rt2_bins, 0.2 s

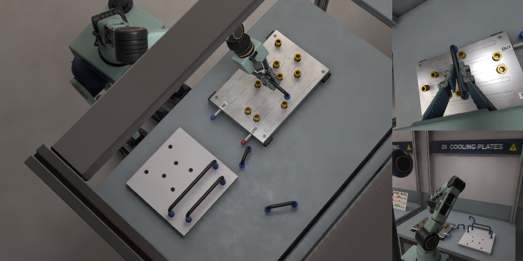R 533 208 112, 56 10 -83, -8 -98 -18, 9. Base. Camera 931 -532 1982, -25 23 -94, 78 62 -6

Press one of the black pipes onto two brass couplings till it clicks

0 127 129 126 128 128 129 255 128 128 128
